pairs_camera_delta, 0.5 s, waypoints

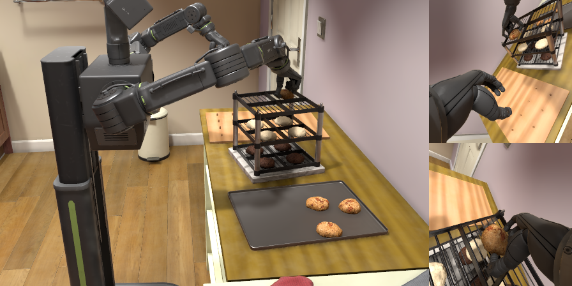R 236 -155 1564, 1 92 39, 73 -28 63, 34, tips 13 8 93, 13 71 93, 6 38 53, -8 36 47, -19 35 43. L 21 -303 1780, 1 92 40, -95 -11 29, 33, tips 12 -17 105, 20 -62 105, 5 -62 105, -8 -34 55, -18 -33 50. Camera 1551, -1 -92 -39

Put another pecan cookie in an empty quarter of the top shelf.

R: position x=+2 y=-29 z=-25 rotation rx=+0.0 ry=+0.5 rz=+0.2 grip=+8 thumb thumb_x=-1 thumb_y=-5 thumb_z=+7 index index_x=+0 index_y=+5 index_z=+7 middle middle_x=+0 middle_y=-1 middle_z=+5 ring ring_x=+0 ring_y=-2 ring_z=+5 little little_x=+1 little_y=-2 little_z=+5 | L: position x=+0 y=+0 z=+0 grip=-1 thumb thumb_x=+0 thumb_y=-1 thumb_z=+0 middle middle_x=+0 middle_y=+0 middle_z=+0 ring ring_x=+0 ring_y=+0 ring_z=+0 little little_x=+0 little_y=+0 little_z=+0
